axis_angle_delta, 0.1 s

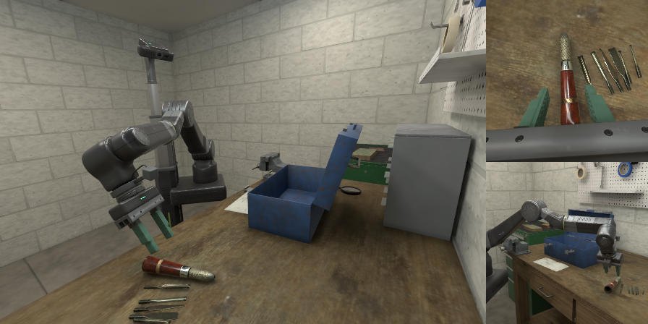R -38 -760 92, 45 -19 -87, -40 -92 0, 48. Camera 88 -1240 382, 15 96 -23, 99 -17 -4

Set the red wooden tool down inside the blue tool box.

position: 2.3 -0.9 -2.4; rotation: 0.76 -0.19 0.62 0.1
